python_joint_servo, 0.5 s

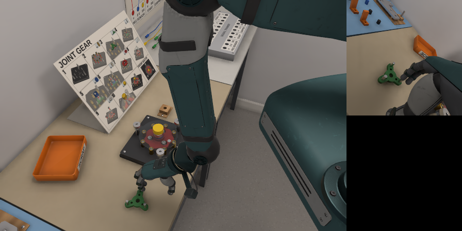R joints -65 76 117 -49 0, 220 379 54, 0 0 -100, 42 91 0, 64, tips 15 7 124, 23 86 125, 7 86 125. Torso joints 936. Base. Camera -152 409 733, 68 -14 -72, -20 -98 1
arm.servo_j([-1.134, 1.323, 2.036, -0.863, -0.006])
arm.gripper.move(0.064)
arm.move_thumb(0.015, 0.007, 0.124)
arm.move_index(0.023, 0.086, 0.125)
arm.move_middle(0.007, 0.086, 0.125)
torso.move(0.936)
base.move(0.000, 0.000, 0.000)

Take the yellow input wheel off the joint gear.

arm.servo_j([-1.133, 1.375, 1.992, -0.870, 0.000])
arm.gripper.move(0.063)
arm.move_thumb(0.015, 0.008, 0.124)
